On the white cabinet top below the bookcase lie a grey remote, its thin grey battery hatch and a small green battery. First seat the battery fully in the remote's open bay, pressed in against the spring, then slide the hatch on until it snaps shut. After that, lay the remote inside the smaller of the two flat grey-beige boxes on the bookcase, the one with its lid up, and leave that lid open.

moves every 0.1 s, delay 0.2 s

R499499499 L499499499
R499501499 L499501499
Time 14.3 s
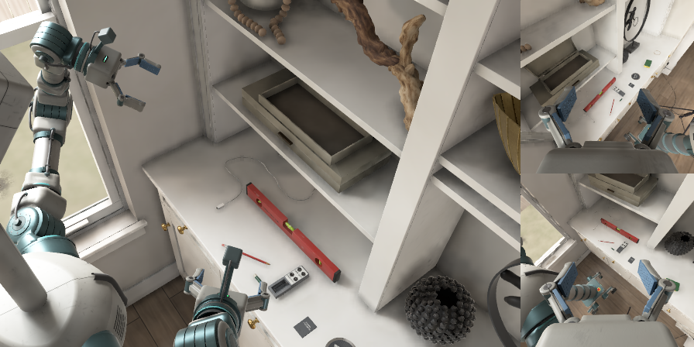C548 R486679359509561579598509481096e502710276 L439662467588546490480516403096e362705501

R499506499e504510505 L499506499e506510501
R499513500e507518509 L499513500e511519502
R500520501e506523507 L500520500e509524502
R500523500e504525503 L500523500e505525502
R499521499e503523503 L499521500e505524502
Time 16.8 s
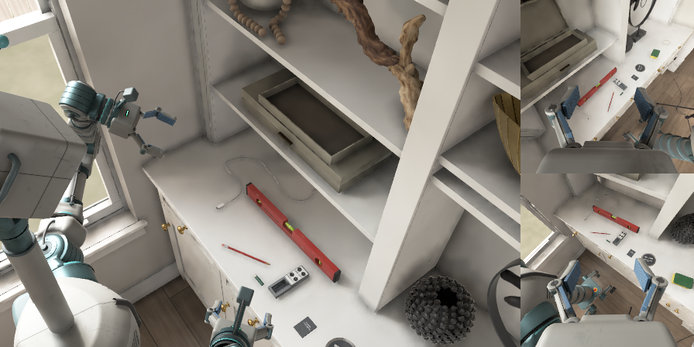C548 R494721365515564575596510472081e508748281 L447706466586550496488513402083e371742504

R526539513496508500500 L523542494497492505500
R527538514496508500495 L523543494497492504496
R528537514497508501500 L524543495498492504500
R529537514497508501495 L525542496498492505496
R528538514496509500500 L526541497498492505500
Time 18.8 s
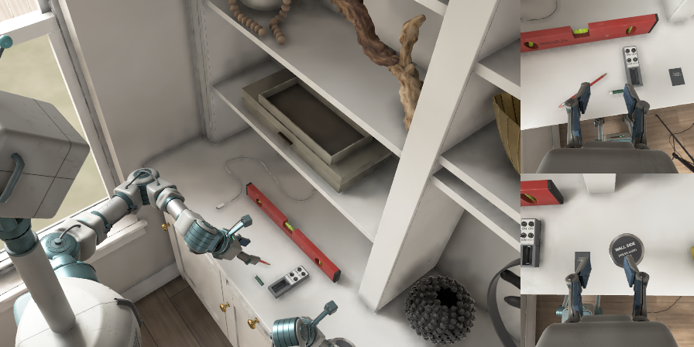C548 R540808392546582534560500420055e511783296 L493803449554579529547500412056e413780491

R499498500 L510528491498494502500
L506518495499496501500
L502508498
hold
L498498501499500500500
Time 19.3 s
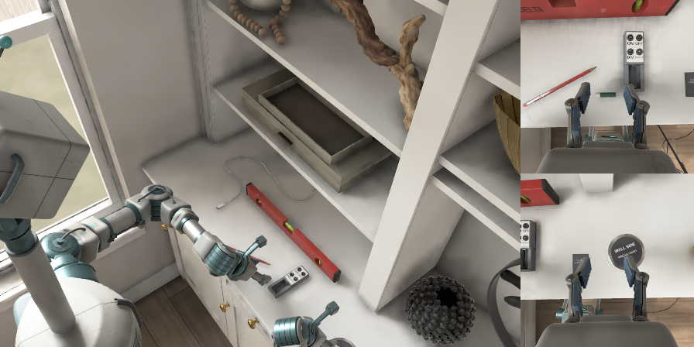C548 R541808392546582534559500420055e511783296 L499818445548582532555501417056e419787485

hold
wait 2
L499498500
R498497500 L498497500
R497497501 L498496500
R498497501
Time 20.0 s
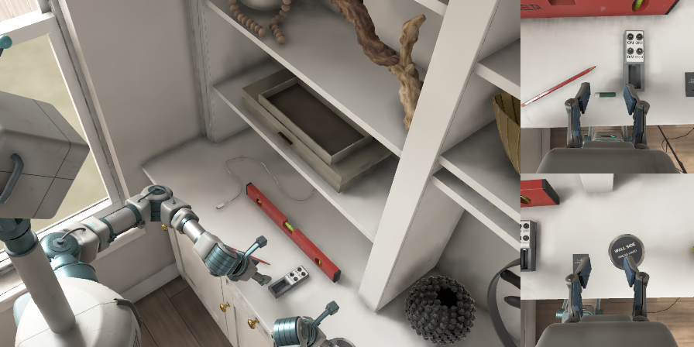C548 R541808392546582534559500420055e511783296 L498817445547582532555500417056e418787485

hold
hold
L498504501500499500495
L496509501500498500500
L496513501500497500500
L496514500500497500500
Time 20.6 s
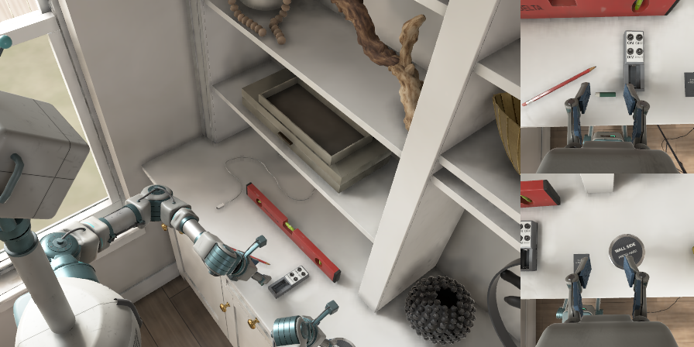C548 R541808392546582534559500420055e512783296 L498819445547582532557500418051e418788485

L497511500
L498506500
R498498500
hold
L499499500500500499485
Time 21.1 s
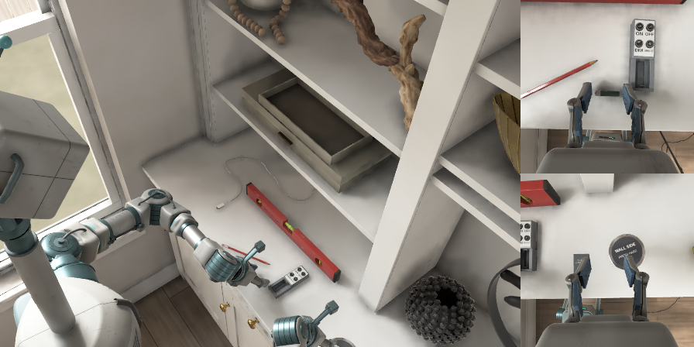C548 R541808392546582534559500420055e512783296 L497825445546582534559500419051e417791484

hold
L498499500500500500500
hold
hold
hold
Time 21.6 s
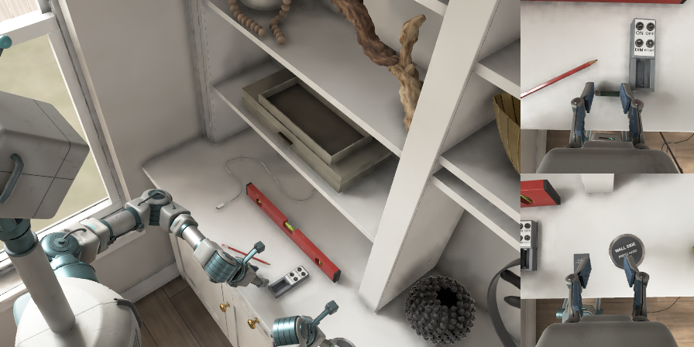C548 R540808392546582534559500420055e512783296 L497825445546582534559500419043e417791484

L499494501500500500490
L500490501
L502487500500503500500
L505486499500506500500
L510488498499510500500
L515492497498515500500
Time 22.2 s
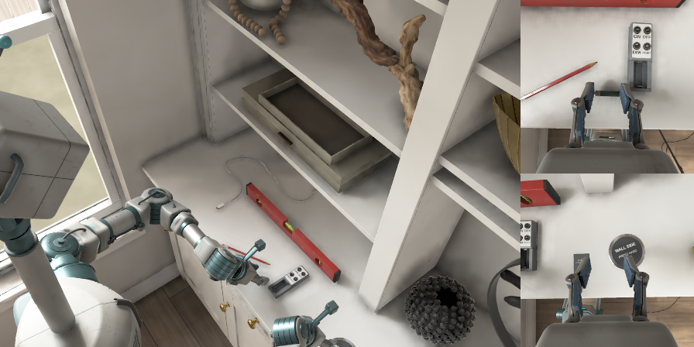C548 R540808392546582534559500420055e512783296 L498821445547582532556500417043e418788485

L517495496498517500500
L516495495498518499500
L515495495498519499500
L514495495498519499500
L512496494498519499500
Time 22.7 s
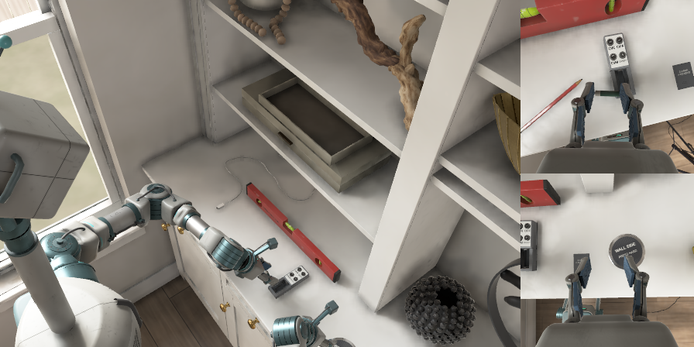C548 R540808392546582534559500420055e512783296 L507818443554583515530498405043e418785486

L510496494499519500500
L508496495499519500500
L507496494498519499500
L506496495498519499500
L504496496498518500500
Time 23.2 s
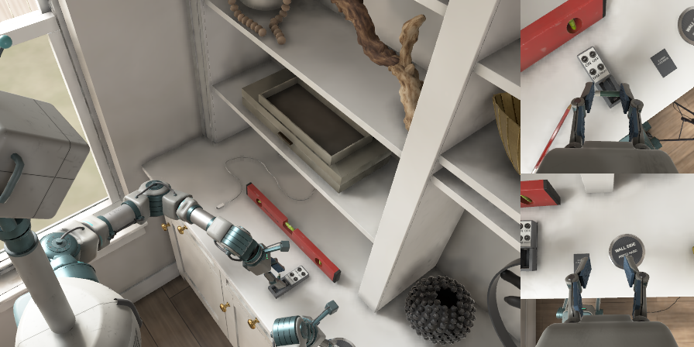C548 R540808392546582534559500420055e512783296 L514817440555583493494496400043e418783487

L502497496498518500500
L501497495498519500500
L500497496498519500500
L499497497499518500500
L497497498499518500500
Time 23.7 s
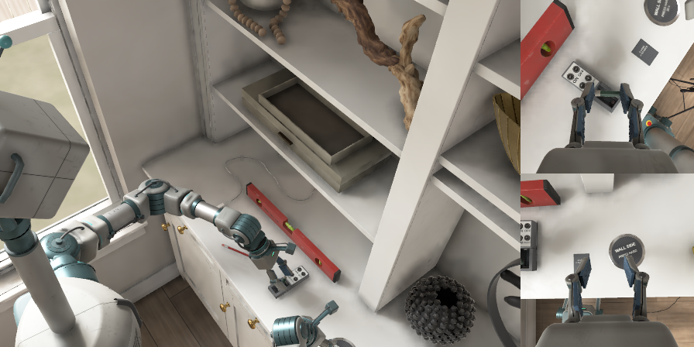C548 R540808392546582534559500420055e512783296 L516816437547583470456492411043e418782487

L496497499498519500500
L495498501498519500500
L494498502499518500500
L494501502499515500500
L495503501499512500500
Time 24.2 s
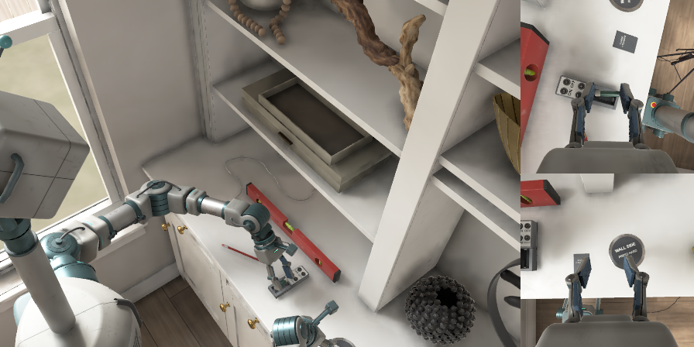C548 R540808392546582534559500420055e512783296 L515815436535582454430490429043e420782485

L496505501500508500500
L497505501
L498502500500501500500
hold
hold
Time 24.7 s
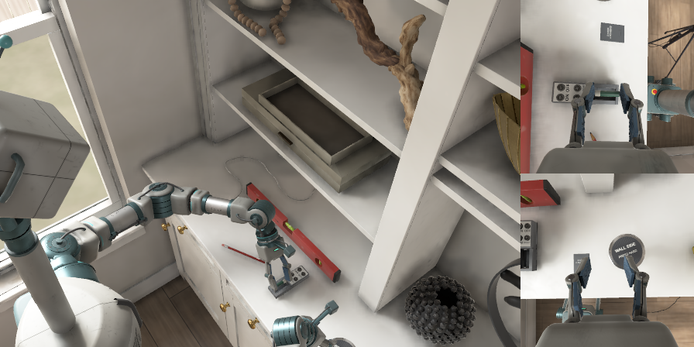C548 R540808392546582534559500420055e512783296 L513818437527582449420490442043e421783484

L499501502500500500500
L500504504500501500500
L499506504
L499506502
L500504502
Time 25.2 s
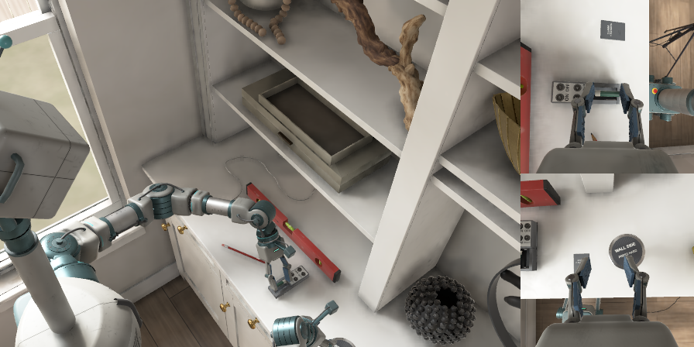C548 R540808392546582534559500420055e512783296 L514820438526582448419489443043e422784484

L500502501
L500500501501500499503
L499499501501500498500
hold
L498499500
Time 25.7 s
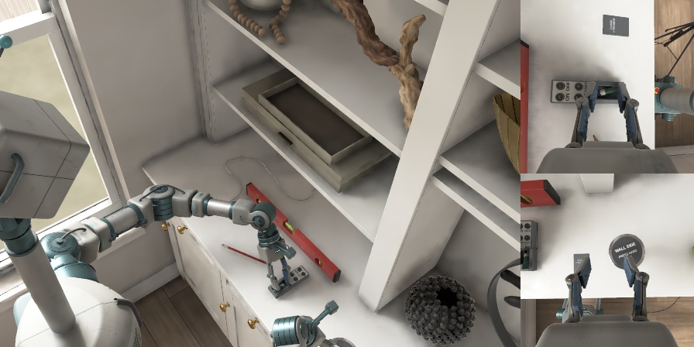C548 R540808392546582534559500420055e512783296 L514822439527582449419491443035e421785484

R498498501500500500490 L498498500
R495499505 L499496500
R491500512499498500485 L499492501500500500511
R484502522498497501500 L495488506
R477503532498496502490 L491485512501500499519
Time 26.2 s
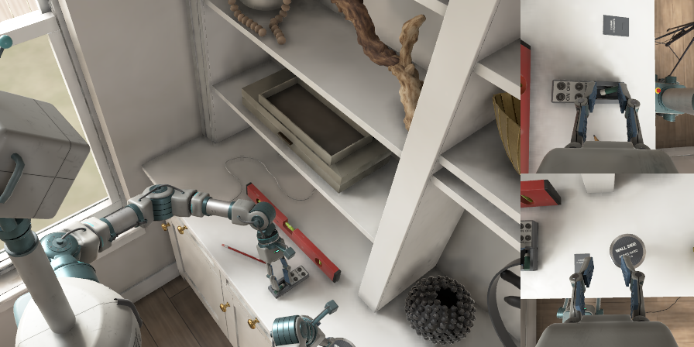C548 R539808394546582534560500420043e512783299 L514821438527582449419491443036e421784484

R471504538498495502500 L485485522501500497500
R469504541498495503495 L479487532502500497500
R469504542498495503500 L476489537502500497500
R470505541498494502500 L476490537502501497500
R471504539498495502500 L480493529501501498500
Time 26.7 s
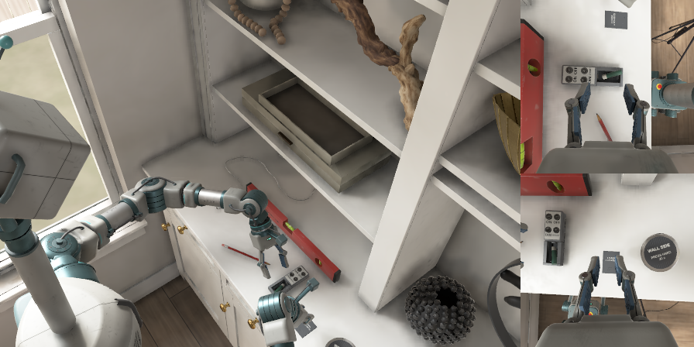C548 R526811413539586534566500425024e514788321 L507814450530582452419496442056e410781492

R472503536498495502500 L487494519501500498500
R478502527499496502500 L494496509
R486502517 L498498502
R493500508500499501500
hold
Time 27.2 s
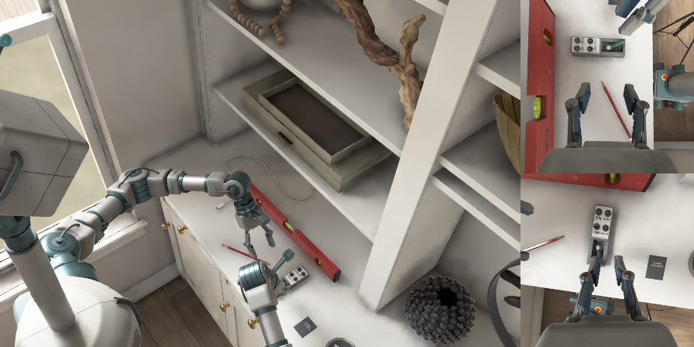C548 R511814432533588534572499431024e511789339 L500812462533582453418500442056e403780496

hold
hold
hold
R499499499
hold
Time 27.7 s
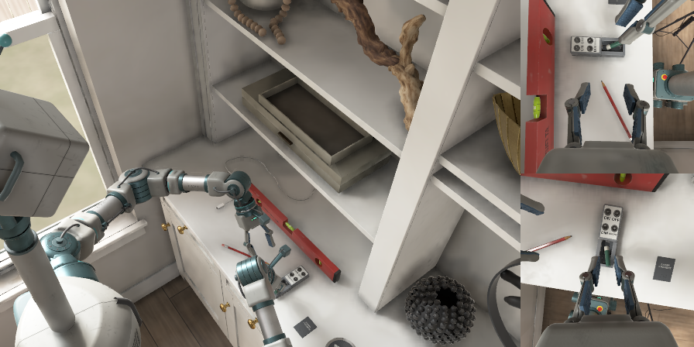C548 R510814433532589534573500432024e511789340 L500812462533582453418500442056e403780496

R500499498 L499499498
R500499497
L500498498
L500498498
hold
R500500499500499500493
R500503500499497501500
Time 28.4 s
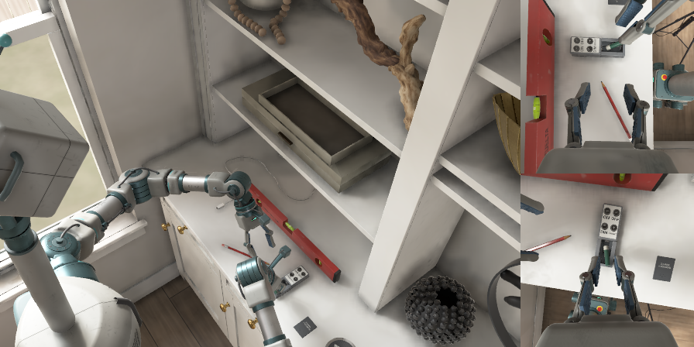C548 R511814432532588534573500432024e511790340 L500812461533582453418500442056e403780496

R500507500498496502500
R500511500498495502500
R501513500498495502500
R500511500
R500507499500499500500
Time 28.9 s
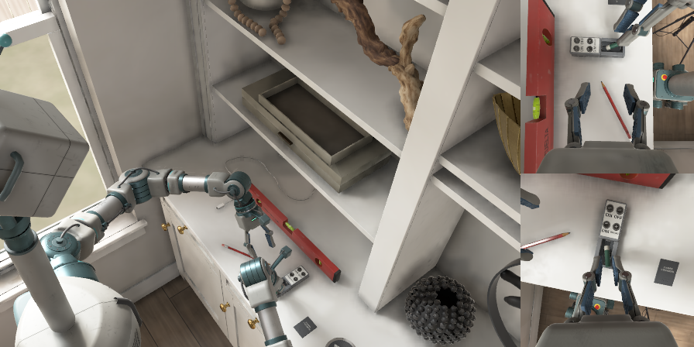C548 R511819433528590533577499437017e511791339 L500812461533582453418500442056e403780496

R500503499
R500501499
hold
hold
R499498499500500500490
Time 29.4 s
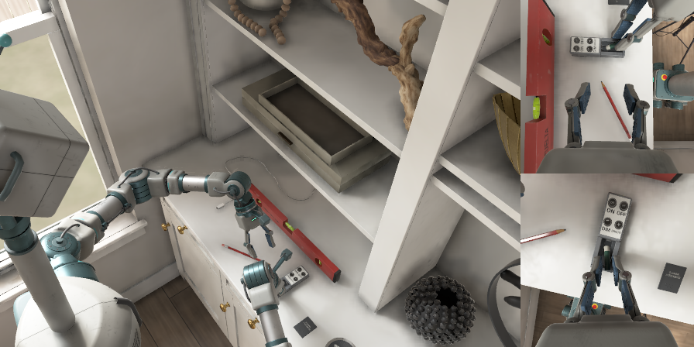C548 R511822433527591533579499438017e510792339 L500812461533582453418500442056e403780496

hold
hold
hold
hold
R499498498500500500497
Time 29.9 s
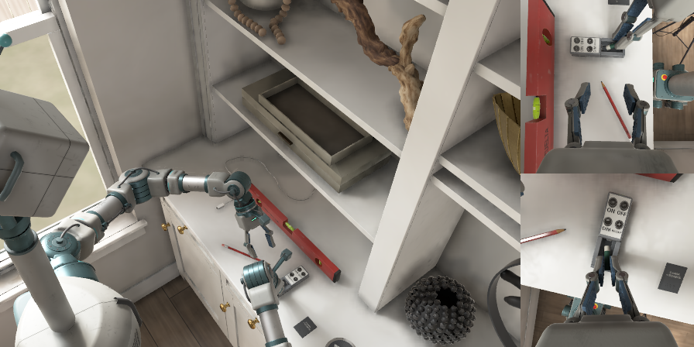C548 R511822433527591533579499438009e510792339 L500812461533582453418500442056e403780496

R499498498500500500497
R500499499500500500497
R500499499
R499497499501500500500
R499494499502502499500
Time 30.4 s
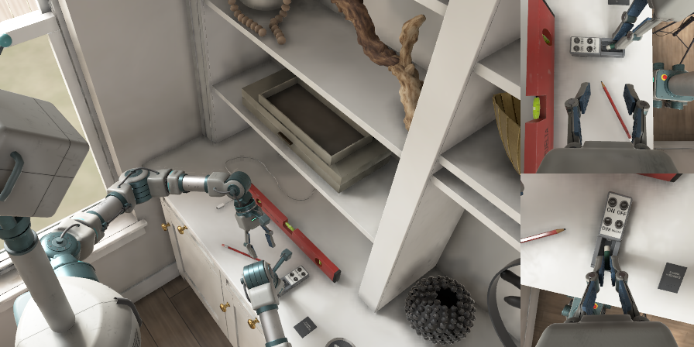C548 R511822433526591533579499438009e510792339 L500812461533582453418500442056e403780496

R500490497503504497500
R503487495505506495500
R508488491506508493500
R514494486507510492500
R517498483508510492500
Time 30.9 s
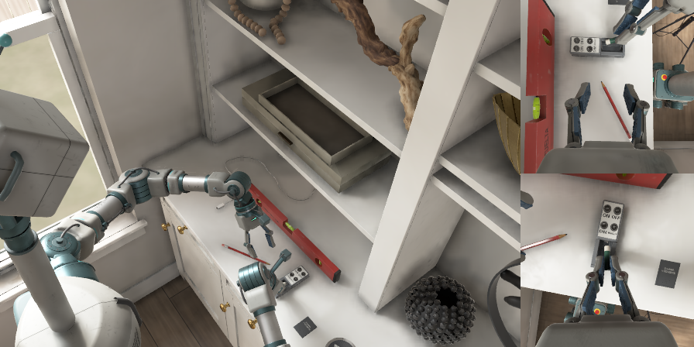C548 R514817431538585537571499430009e511792336 L500812461533582453418500442056e403780496

R518501482508509492500
R516505483506508493500
R511511487504506495500
R506514491e498504489
R503513494
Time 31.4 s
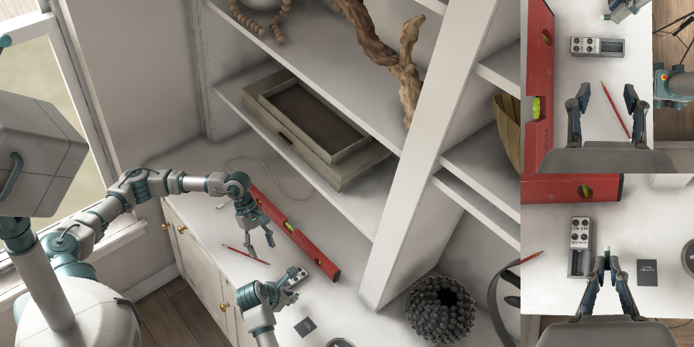C548 R522820423552576539561500421009e511796325 L500812461533582453418500442056e403780496

R501509497
R499505498
R499502499
hold
hold
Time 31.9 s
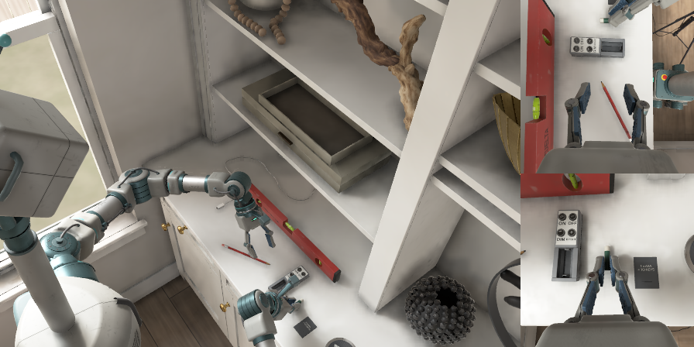C548 R523825422553575540560500420009e510797323 L500812461533582453418500442056e403780496

R499499499500500500515
hold
hold
hold
hold
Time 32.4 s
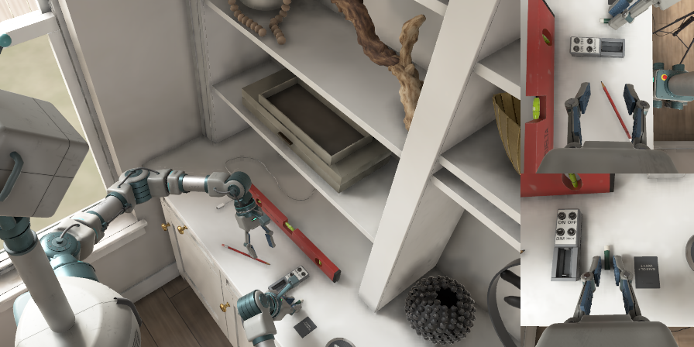C548 R523826422553575539560500420024e510797323 L500812461533582453418500442056e403780496

R500495499 L502499495
R500491499500500500510 L507500489
R502487496 L513501479
R504483490500500500519 L519502470500499500500
R510480480499500502500 L523503464
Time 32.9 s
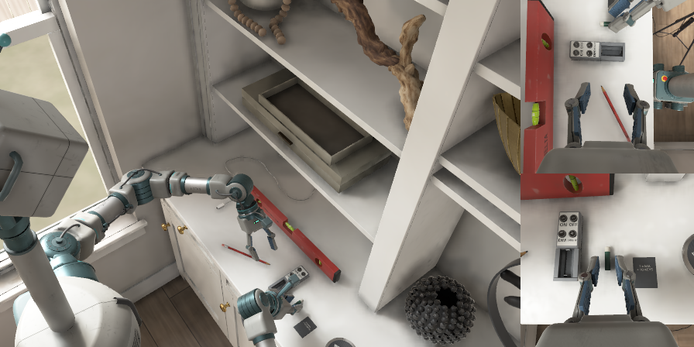C548 R523823421553575539560499420034e511795323 L503813457533582453418500443056e407781494

R516481470498501503511 L525504462501499500500
R519482463498501503500 L525504462
R520483460498500503500 L524504462500498499500
R520483461498500503500 L523504463
R519484464497501504500 L522503466
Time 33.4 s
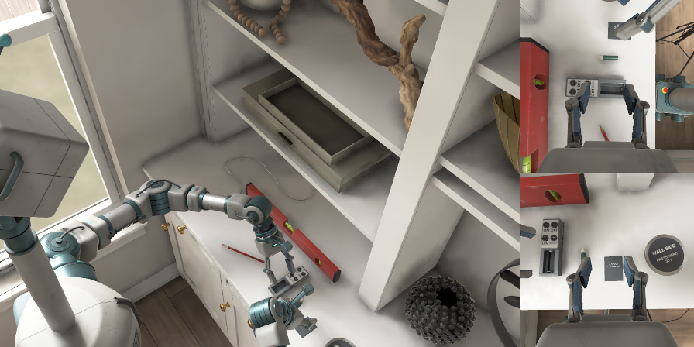C548 R533812403549579536560500420053e512788307 L519816435534582454420500441056e422782484

R515487471 L517502474500499500500
R509491481499500502500 L511501483
R503495491499500501500 L505499492500499499500
L500498498
hold
